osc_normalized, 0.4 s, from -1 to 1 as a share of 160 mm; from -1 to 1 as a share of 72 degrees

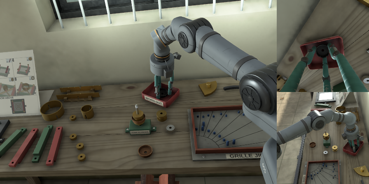R 415 -610 846, 7 -13 -99, -99 10 -9, 50. Camera 349 396 1626, 14 -79 -60, -99 -7 -13

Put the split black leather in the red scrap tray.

[0.000, 0.000, 0.000, 0.000, 0.000, 0.000, -0.02]
